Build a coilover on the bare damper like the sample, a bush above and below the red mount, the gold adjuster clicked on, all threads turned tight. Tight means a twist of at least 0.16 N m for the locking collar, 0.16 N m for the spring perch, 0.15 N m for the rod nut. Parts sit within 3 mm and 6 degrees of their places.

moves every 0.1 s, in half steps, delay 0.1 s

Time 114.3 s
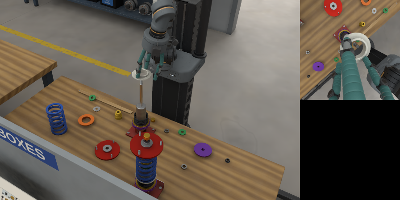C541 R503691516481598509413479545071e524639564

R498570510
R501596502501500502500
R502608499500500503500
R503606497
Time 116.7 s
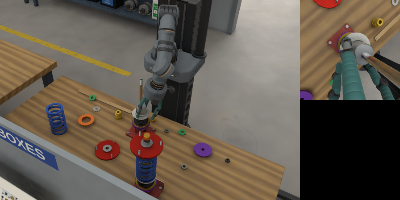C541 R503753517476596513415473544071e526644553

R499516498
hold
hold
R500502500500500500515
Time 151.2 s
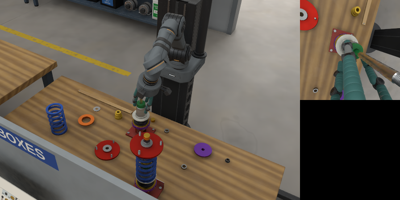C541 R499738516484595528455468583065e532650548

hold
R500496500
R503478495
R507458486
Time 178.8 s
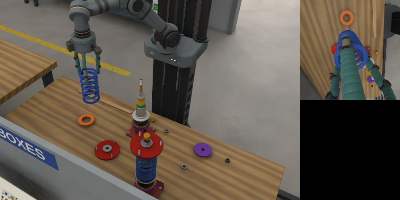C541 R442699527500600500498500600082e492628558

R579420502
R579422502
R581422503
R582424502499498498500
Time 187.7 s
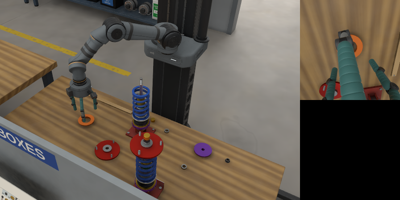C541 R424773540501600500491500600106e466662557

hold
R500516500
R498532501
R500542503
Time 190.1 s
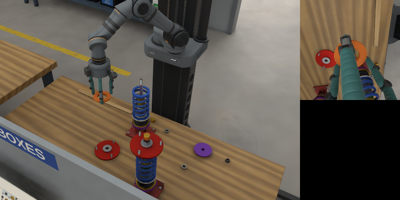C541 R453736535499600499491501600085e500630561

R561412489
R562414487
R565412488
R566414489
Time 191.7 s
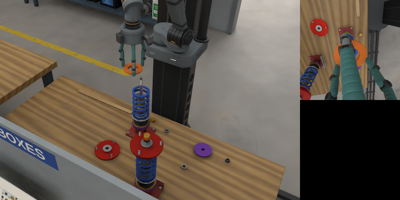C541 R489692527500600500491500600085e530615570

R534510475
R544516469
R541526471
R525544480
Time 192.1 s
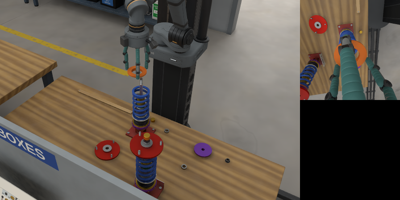C541 R495695522500600500491500600085e533616568

R508560491499500498500
R502572499
R498572501
R500556500
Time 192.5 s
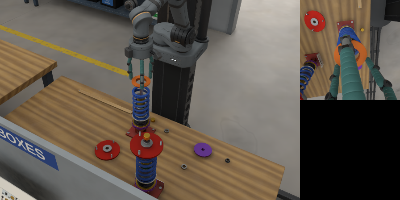C541 R498709520501600500491500600085e532618565

R500538500
R500526500e502512496
R498522501
R501512502
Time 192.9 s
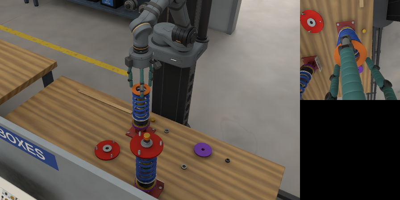C541 R498717520501600500491500600085e531621563

R500504500
hold
hold
R500502500500500500515
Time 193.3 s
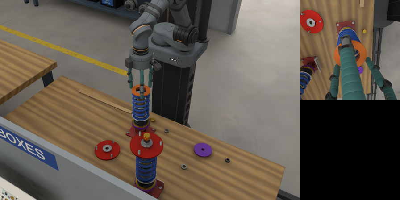C541 R498718520501600500491500600085e531620563

hold
hold
hold
hold
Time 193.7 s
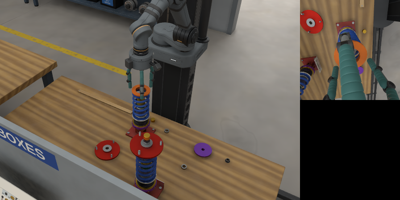C541 R498718520501600500491500600100e531621563

hold
R502492499
R503476500
R518466503
R545468510
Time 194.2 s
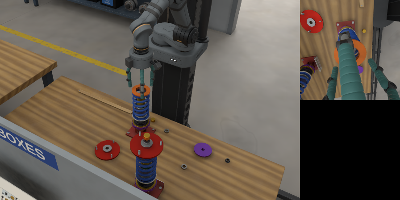C541 R498715520501600500491501600100e533619565

R576478513
R597490510
R605512501
R602536491
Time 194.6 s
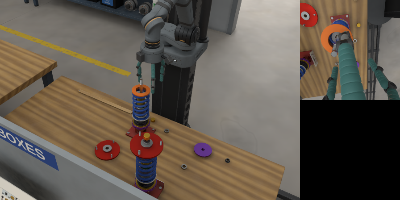C541 R515711522500600499491501600100e544617571

R594554482
R586566472
R577572464500500500508
R573576460
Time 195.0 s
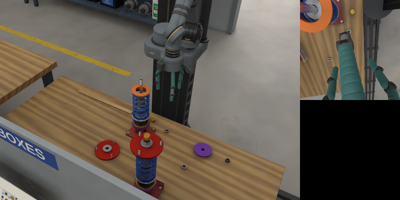C541 R535723518500600500491500600100e551621565

R569576458
R567578455
R564580455e531558446
R563580453
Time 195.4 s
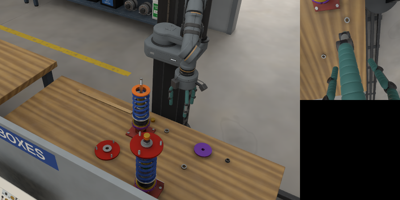C541 R550740509500600501491499600102e557631553

R563582453
R560580450
R560582450
R560580453
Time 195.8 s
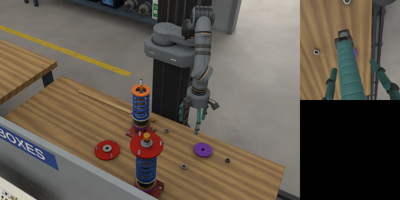C541 R563758499500600501491499600108e564645540

R555572457
R540556464
R525536477
R510514487
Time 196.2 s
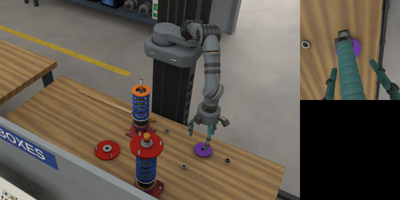C541 R574772491499600501491499600108e570658533

R501502494
hold
R499500498499500498500
hold
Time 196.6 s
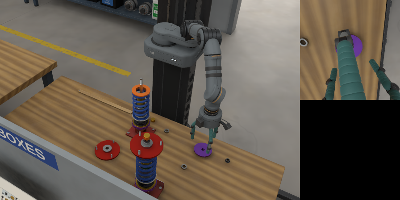C541 R574773491500600500491500600108e570658533

hold
R498516501
R498532501
R499544498
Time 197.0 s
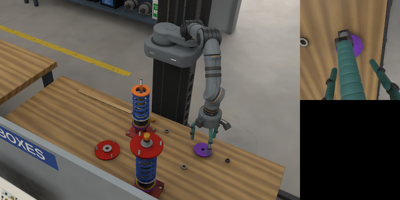C541 R574775491500600500491500600108e569660532

R500544497500500500476
R500540500
R500532500
R500520500
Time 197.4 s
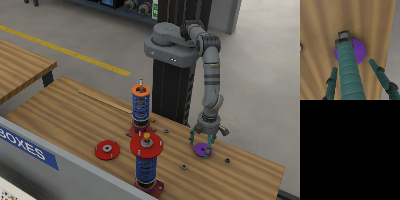C541 R574784491500600500491500600097e570667530

hold
hold
R497476500
R491452505
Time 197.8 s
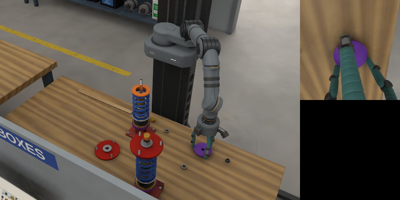C541 R574785491500600500491500600087e569666530

R473430515
R456416526
R447410531e469424541
R443410532e467426545
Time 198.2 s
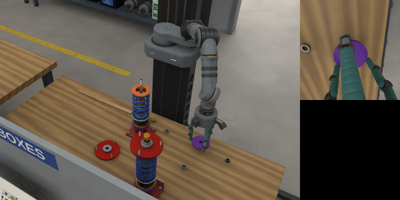C541 R567770494501600499491501600087e564651537

R444412533e469428547
R442410533
R440410534
R442410533
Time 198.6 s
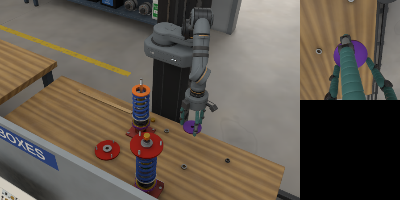C541 R555751501501600499491501600087e558636548

R442412533
R442410533
R442410533
R442412533
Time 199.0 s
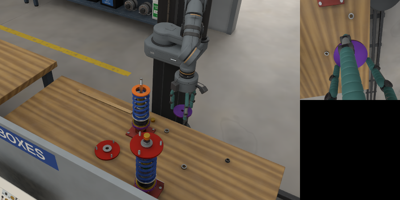C541 R543731508501600499491501600087e552624559

R442412533
R439412533
R436414532
R433416532
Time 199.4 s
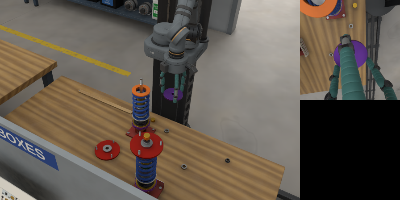C541 R531712515501600499491501600087e548617569

R429420533
R423426533
R415440532
R407456528
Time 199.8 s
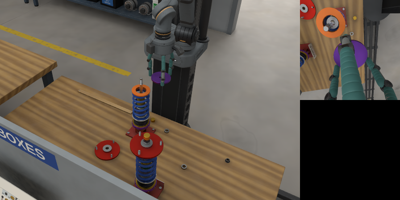C541 R515696522501600499491501600087e542614574

R397474523
R396490519501500502500
R415500513
R440504509e467510483
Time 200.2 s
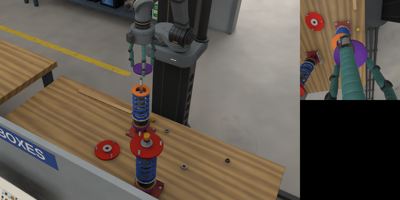C541 R494692527501600500491500600087e532614571

R469502503
R490502501
hold
hold
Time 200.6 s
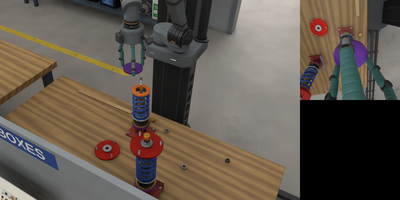C541 R488692528501600500491500600087e529615570

R517502486
R535506473
R543510467
R540512470
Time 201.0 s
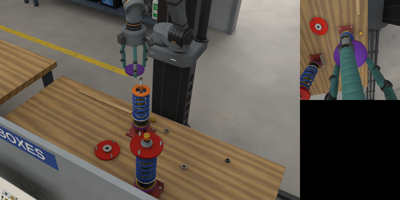C541 R493693524500600500491500600087e532616568

R527514480
R512516490
R503518497
R500520500
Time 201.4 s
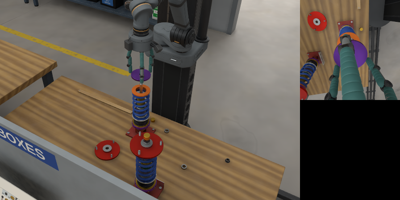C541 R497697520500600500491500600087e533617567

R501530502
R500540500
R500538500
R500532500
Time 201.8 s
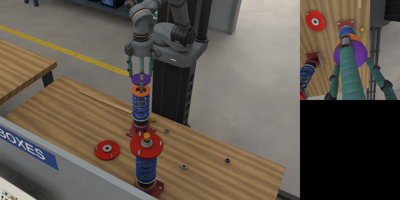C541 R497704520500600500491500600087e532618566

R498538501
R498550501
R499544498
R500530500
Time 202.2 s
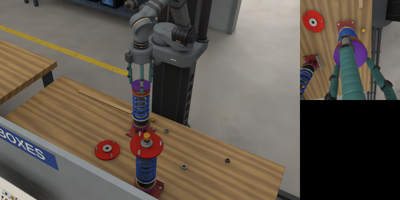C541 R498714520501600500491500600087e531619564

R498514501
hold
hold
R500500500500500500515
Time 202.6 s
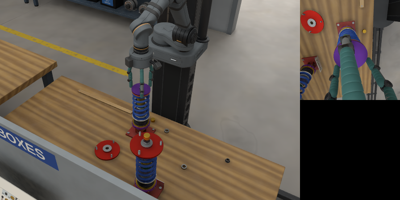C541 R498716520500600500491500600087e531620564

hold
hold
hold
hold
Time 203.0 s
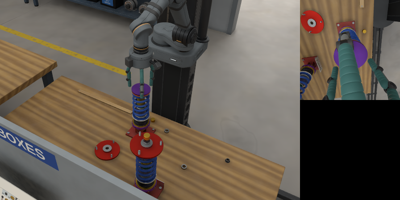C541 R497716520500600500491500600102e531620564

hold
R500498500
R500482500
R505468503
R525470518
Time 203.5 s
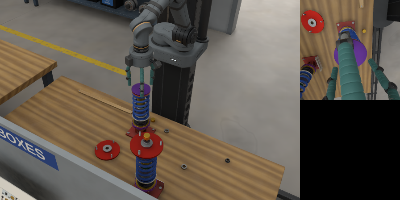C541 R498713521500600500491500600102e532619565

R548482533
R564496543
R570512543
R565542532
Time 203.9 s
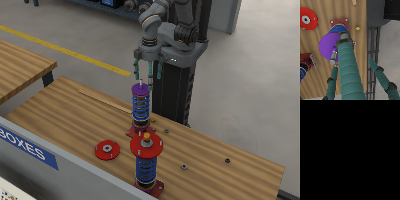C541 R510712529500600499491501600102e542615574

R557572518502500499460
R548594504502500499460
R542602494502500499460e498532460
R534606487500500500460
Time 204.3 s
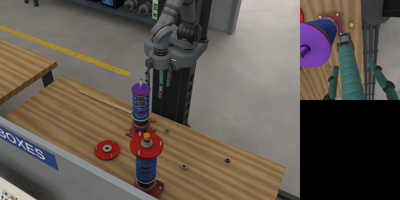C541 R521730530501600500491500600086e544619570

R528606484498500501460
R526606481498500501467
R525608480
R525608480
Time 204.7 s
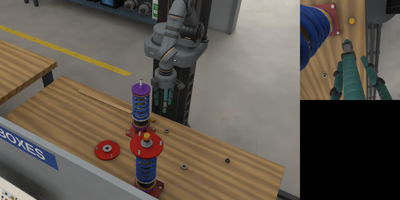C541 R527754527500600501491499600051e541630556

R525602480
R520584483
R514564486
R506534492
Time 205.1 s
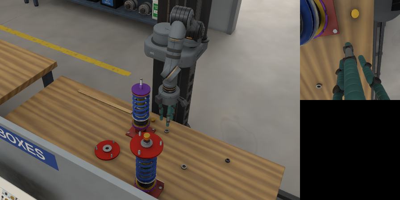C541 R531772524500600501491499600045e540644545

hold
hold
hold
R500516500
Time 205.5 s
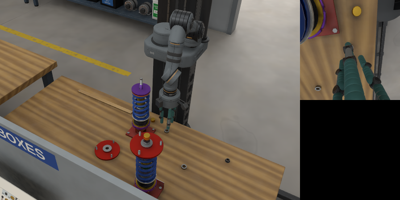C541 R532774523500600500491500600045e540645544

R500532500
R500540500e497534490
R500540500500500500477
R500538500
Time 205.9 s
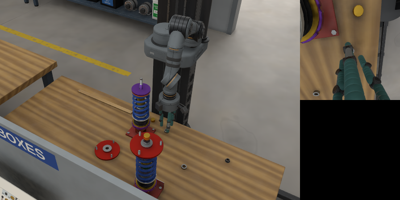C541 R532781523500600500491500600044e539652542

R499532498
R500518500
R500506500
hold
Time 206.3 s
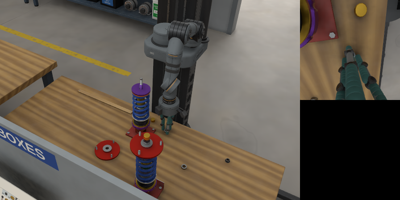C541 R532786523500600500491500600025e538655540

hold
R498478501
R495452504
R487428513
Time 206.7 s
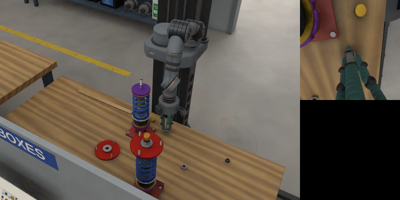C541 R531781523500600500491500600025e539651542

R477414519
R472404523
R471402524
R469402526
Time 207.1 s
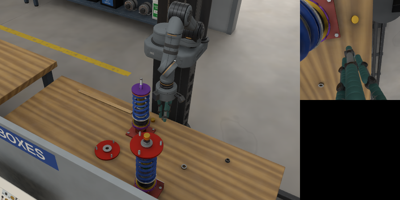C541 R526761528500600499491501600025e538634553

R469402526
R467400522
R462398523
R466402525
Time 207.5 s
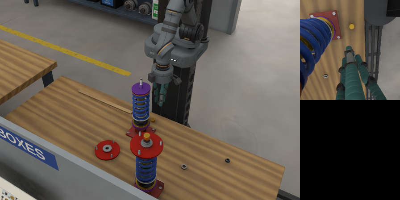C541 R519740533500600499491501600025e540621567

R469402526
R468402521
R463400518
R461402512
